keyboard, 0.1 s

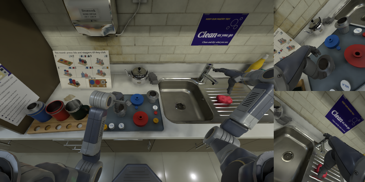R 483 428 428, 0 98 21, -1 -21 98, 96, tips -12 -11 117, 26 138 102, 4 140 113, -16 134 108, -36 121 88. L -108 538 352, 0 100 0, -18 0 -98, 68, tips 15 -5 125, 24 -88 125, 6 -88 125, -10 -40 66, -21 -39 59. Base. Head 0 49. Camera 651, 0 75 66, 100 0 0

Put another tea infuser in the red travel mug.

L> f7
